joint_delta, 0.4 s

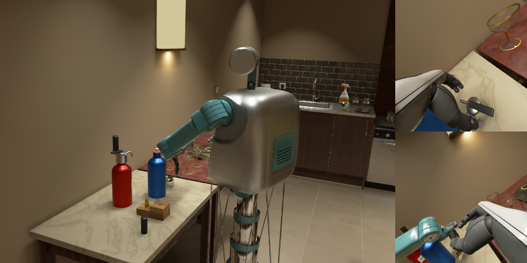R joints 49 70 -104 135 113 41 19, 336 -118 1126, 24 95 -21, 97 -25 0, 16, tips 15 25 124, 15 69 125, 7 44 74. L joints 52 10 -79 78 14 -87 94, 498 49 951, 0 0 -100, -91 -42 0, 74, tips 15 -2 124, 23 -91 125, 6 -92 125. Torso joints 477. Base. Camera -866 1311 1668, 65 -71 -25, -73 -68 3

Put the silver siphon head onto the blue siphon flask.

R500500500500499500501499t500500500i500500500m500500500 L496498493489496514507501t500500500i500500500m501499500 B500500500
